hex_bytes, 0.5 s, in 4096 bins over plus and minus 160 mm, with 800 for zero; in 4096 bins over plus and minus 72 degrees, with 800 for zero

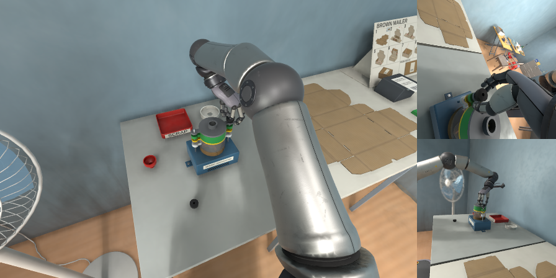R 68 407 461, 0 100 0, 78 0 -63, 33, tips 13 17 105, 20 62 105, 5 62 105, -8 33 55. Base. Head -22 48. Camera 581, 0 74 67, 100 0 0

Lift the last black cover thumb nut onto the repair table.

800800800800800800E838008258018007638007FF784801800800800800800800800800
